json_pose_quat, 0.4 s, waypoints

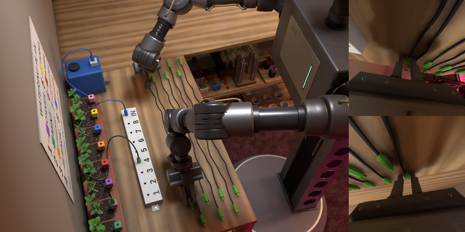R 572 -432 17, 6 -62 -79, 99 11 0, 19. L 500 215 17, -7 61 -79, -99 -12 0, 19. Camera 631 745 1196, -10 -60 -79, -99 17 -1
{"right": {"position": [0.572, -0.432, 0.017], "rotation": [0.243, 0.631, 0.703, -0.220], "gripper": 0.019}, "left": {"position": [0.500, 0.215, 0.017], "rotation": [0.217, -0.707, 0.628, 0.245], "gripper": 0.019}}

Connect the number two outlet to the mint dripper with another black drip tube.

{"right": {"position": [0.572, -0.432, 0.016], "gripper": 0.000}, "left": {"position": [0.500, 0.214, 0.017], "rotation": [0.218, -0.704, 0.631, 0.244], "gripper": 0.002}}
